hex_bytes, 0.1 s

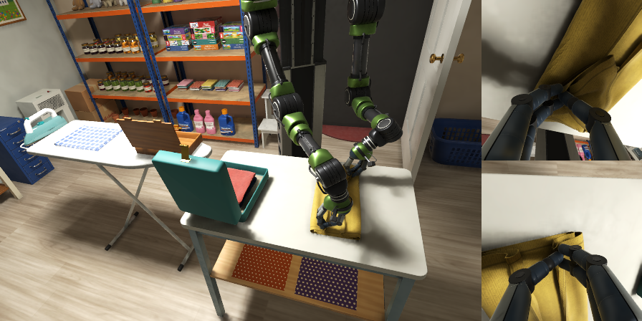R 206 815 696, -30 95 11, -89 -32 32, 0, tips 0 -6 145, 12 3 148, -12 1 146. L 382 811 960, -23 97 9, -96 -21 -15, 0, tips 0 4 146, 12 -7 147, -12 -2 146. Base. Camera 846, -7 58 81, 99 12 0

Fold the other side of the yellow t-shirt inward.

8008007F9800800800FF58007B881980084F81880084E81A7FE7FE7FB800800800FFF80085381D8007BD8128007B0818800800800
